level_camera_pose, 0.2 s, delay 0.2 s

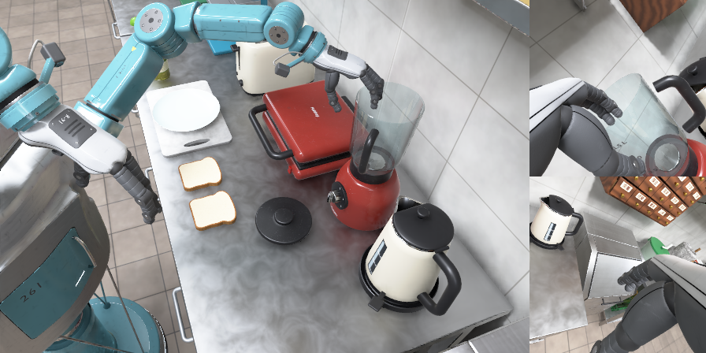R -197 424 345, 0 100 0, 91 0 -43, 96, tips 15 -12 123, 21 106 124, 4 106 125. L 195 547 695, 33 94 -12, -91 35 23, 61, tips 15 -9 125, 21 -86 126, 4 -84 126. Camera 882, 0 75 67, 100 0 0
R451606336500600500591500457096t500500500i500500500m500500500 L549637424533594488409535523061t500500500i500500500m500500500

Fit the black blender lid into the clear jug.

L548625424541591489412542523063t500501500m500499500
